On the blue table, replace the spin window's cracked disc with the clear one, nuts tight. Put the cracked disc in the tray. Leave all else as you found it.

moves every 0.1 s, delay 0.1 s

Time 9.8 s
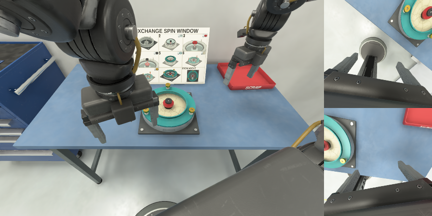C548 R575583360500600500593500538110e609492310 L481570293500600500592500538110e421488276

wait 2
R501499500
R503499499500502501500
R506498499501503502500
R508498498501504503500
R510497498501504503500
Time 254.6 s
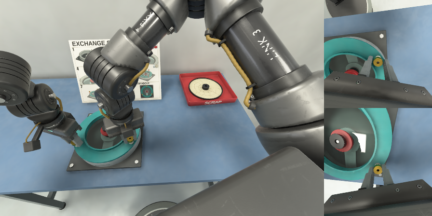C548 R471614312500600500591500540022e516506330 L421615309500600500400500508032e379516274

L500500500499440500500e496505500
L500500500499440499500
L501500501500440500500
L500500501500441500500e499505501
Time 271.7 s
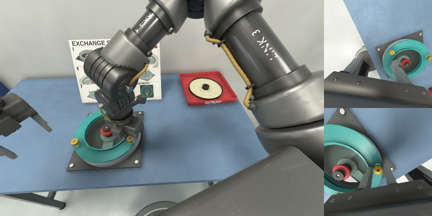C548 R471614312500600500591500459032e516506330 L411586294500600500551500586080e376491248

hold
hold
R500500500500504500500e500498499
R500500500500523500500e501500501
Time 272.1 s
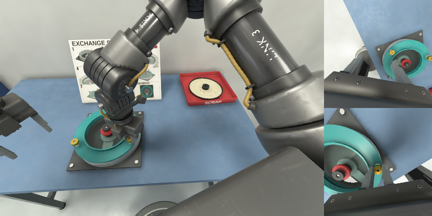C548 R471614312500600501591500459022e516506330 L411586294500600500551500586080e376491248

R500500500500545500500
R500500500500557500500
R500500500500559500500e503506506
R500500500500559500500
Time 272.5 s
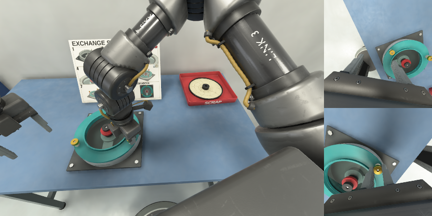C548 R471614312500600500551500414022e517508332 L411586294500600500551500586080e376491248

R500500500500560500500
R500500500500560500500e502506505
R500500500500560500500
R500500500500560500500
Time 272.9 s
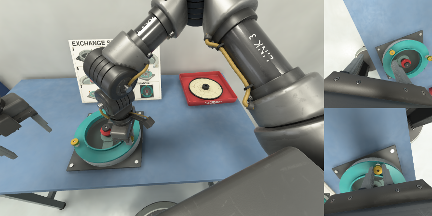C548 R471615312500600500471500404022e517511334 L411586294500600500551500586080e376491248

R500500500500560500500
R500500500500561500500e501506504
R500500500500560500500
R500500500500559500500
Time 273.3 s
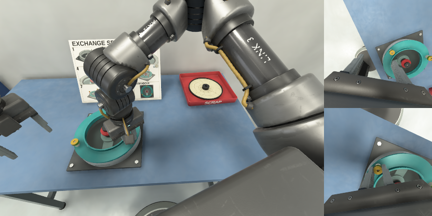C548 R471615312500600500409500459022e518514336 L411586294500600500551500586080e376492248

R500500500500559500500
R500500500500559500500e501505502
R500500500500560500500
R500500500500560500500
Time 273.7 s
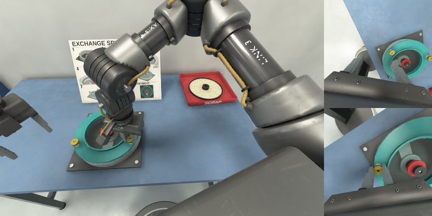C548 R471615312500600500408500539022e519516337 L411586294500600500551500586080e376492248

R500500500500561499500
R500500500500559499500e500506503
R500500500500560500500
R500500500500560500500
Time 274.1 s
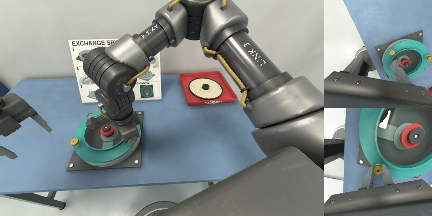C548 R470614312500600500467500594022e519520339 L411586294500600500551500586080e376491248

R500500500500557500500e501505503
R500500500500537500500
hold
hold
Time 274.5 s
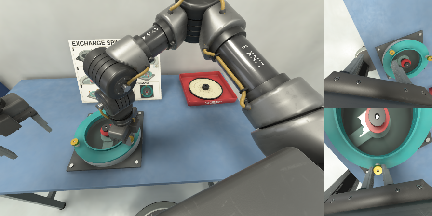C548 R471615312500600500530500595022e519521340 L411586294500600500551500586080e376492248

R500499500500500500500
hold
R500499500500500500510
R500499500500500500509
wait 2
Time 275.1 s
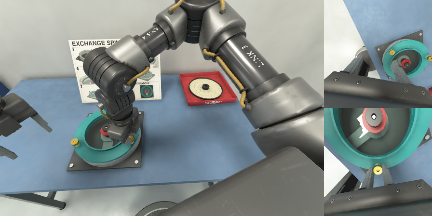C548 R471615312500600500531500595032e519521340 L411586294500600500551500586080e376492248

R500500500500488500500
R501500500500465500500
R501500500500448500500
R500500500500441500500e498491495
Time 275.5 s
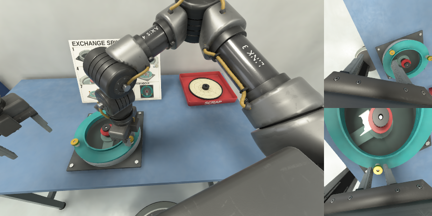C548 R471615312500600500500500600031e520520340 L411586294500600500551500586080e376492248

R500500500500441500500
R500500500500441500500
R500500500500440500500
R500500500500440500500e498492495
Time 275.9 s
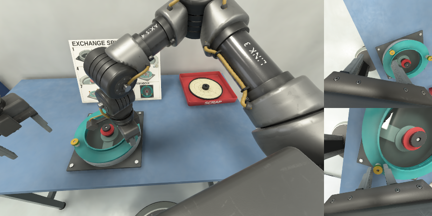C548 R471615312500600500427500568031e519518338 L411586294500600500551500586080e376492248

R500500500500440500500
R500499499500440500500
R500499500500441500500
R501500500500440500500e498491495
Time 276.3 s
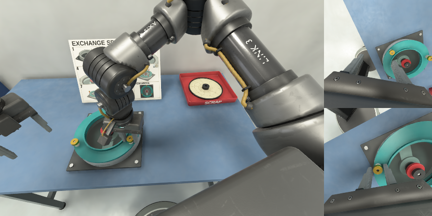C548 R471614312500600500400500490031e518514336 L411586294500600500551500586080e376491248

R501500500500441500500
R500500500500440501500
R500500500500440501500e499493495
R500500500500440500500
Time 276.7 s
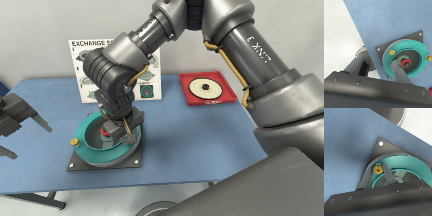C548 R471615312500600500440500420031e518511335 L411586294500600500551500586080e376492248

R500500500500440500500
R500499500500441500500
R501500500500441500500e498491494
R500500499500440500500
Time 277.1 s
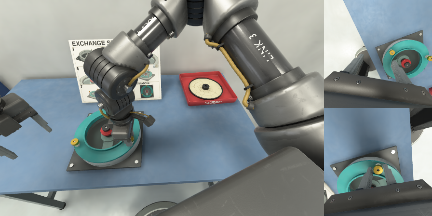C548 R471614312500600500520500402031e517508332 L411586294500600500551500586080e376491248

R500500500500440500500
R500500500500440500500
R500500500500440500500e498492494
R500500500500440500500
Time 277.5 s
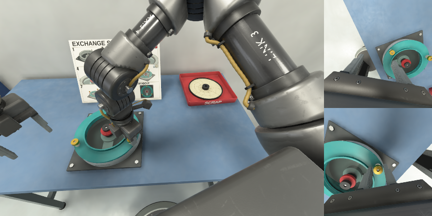C548 R471615312500600500586500449031e516506330 L411586294500600500551500586080e376492248

R500499500500440500500
R500500500500441500500e498493493
R500500500500453500500
R500500500500475500500
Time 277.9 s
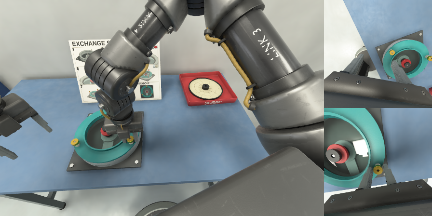C548 R470615312500600500596500529031e515503327 L411586294500600500551500586080e376492248

hold
hold
R500500500500500500469
hold
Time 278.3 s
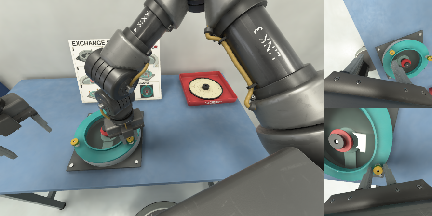C548 R471615312500600500591500541031e515503327 L411586294500600500551500586080e376491248

hold
hold
hold
hold
R500499500499513500500
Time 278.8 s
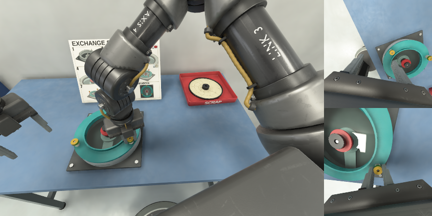C548 R470615312500600500591500541022e515503327 L411586294500600500551500586080e376491248

R500499500499535500500
R500499500500553500500
R500499500500559500500e502505505
R500499500500560500500
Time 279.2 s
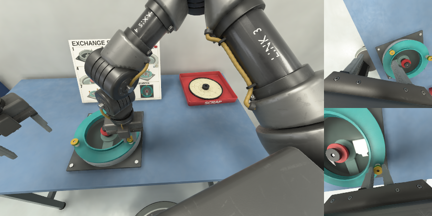C548 R471615312500600500600500490022e516505329 L411586294500600500551500586080e376491248

R500499500500559500500
R500499500500559500500e502506505
R500499500500560500500
R500499500500560500500
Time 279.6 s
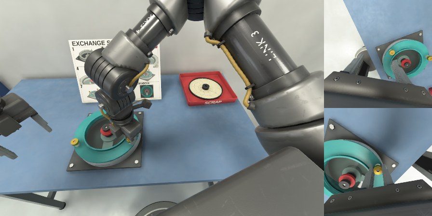C548 R471615312500600500560500420022e517508332 L411586294500600500551500586080e376491248

R500499500500560500500e502506505
R500499500500560500500
R500499500500559500500
R500499500500560500500e502506504
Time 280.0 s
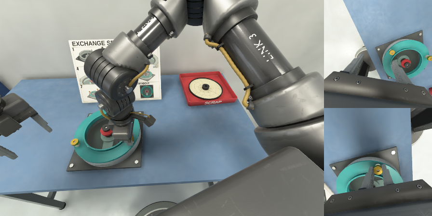C548 R471615312500600500481500402022e517511334 L411586294500600500551500586080e376492248

R500499500500561500500
R500499500500559500500
R500499501500560500500
R500499501500560500500e501505503
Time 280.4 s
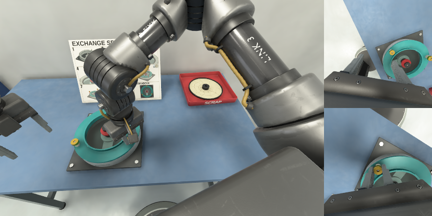C548 R471615312500600500414500448022e518514336 L411586294500600500551500586080e376491248

R500499501500561500500
R500499501500559500500
R500499501500560500500
R500499501500560500500e501505503
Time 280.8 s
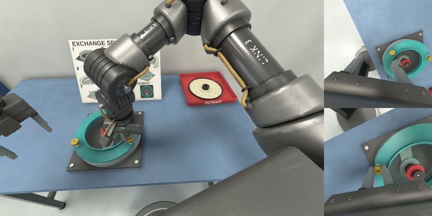C548 R471615312500600500404500529022e519517338 L411586294500600500551500586080e376492248

R500499501500561500500
R500499501500561500500
R500499501500561500500e502506503
R500499500500562500500
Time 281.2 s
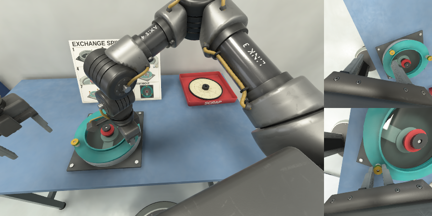C548 R471615312500600500457500590023e519520339 L411586294500600500551500586080e376492248

R500499500500561500500
R500500500500548500500
R500500500500527500500
hold
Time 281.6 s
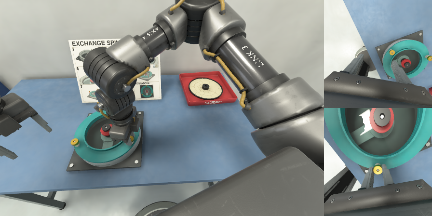C548 R471615312500600500527500596023e520522340 L411586294500600500551500586080e376491248

hold
hold
R500500500500501500512
hold
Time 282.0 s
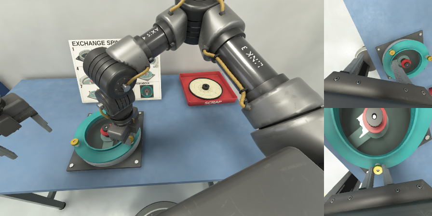C548 R471615312500600500530500595023e520522340 L411586294500600500551500586080e376492248

hold
hold
R500496500500500500540
R500488500500500500540e503488497
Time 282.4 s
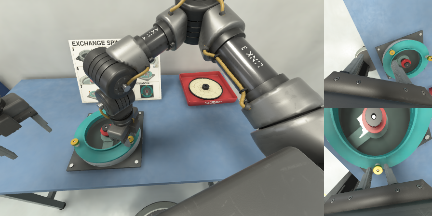C548 R471614312500600500531500595049e520522340 L411586294500600500551500586080e376492248

R505475499500498500531
R512463497500496500500
R521457495500493500500
R528457494500490500500
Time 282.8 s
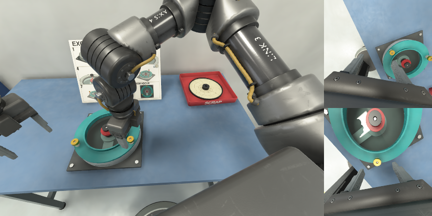C548 R475601311500600500526500597080e526512339 L411586294500600500551500586080e376492248

R529462494499489499500
R527468494499489499500
R521477495500490499500e523480494
R515485497500491500500
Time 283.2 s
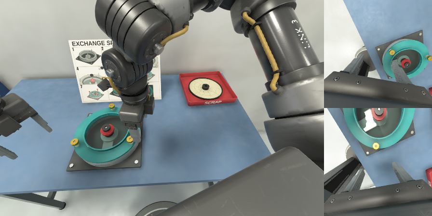C548 R485588309500600500511500599080e538502337 L411586294500600500551500586080e376492248

R509491498500493500500
hold
hold
hold
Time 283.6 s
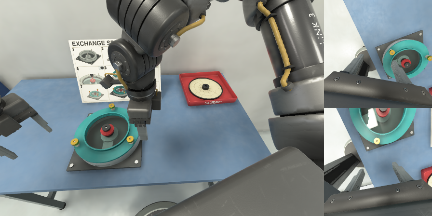C548 R488586308500600500505500600080e541500336 L411586294500600500551500586080e376492248

hold
hold
hold
hold
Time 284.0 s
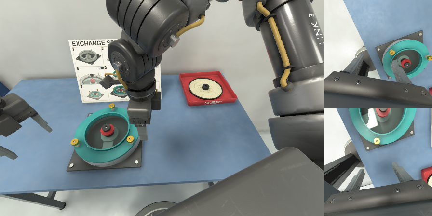C548 R488586308500600500505500600080e541500336 L411586294500600500551500586080e376492248

hold
hold
hold
hold
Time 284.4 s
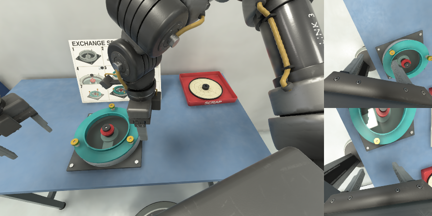C548 R488586308500600500505500600080e541500336 L411586294500600500551500586080e376492248

done
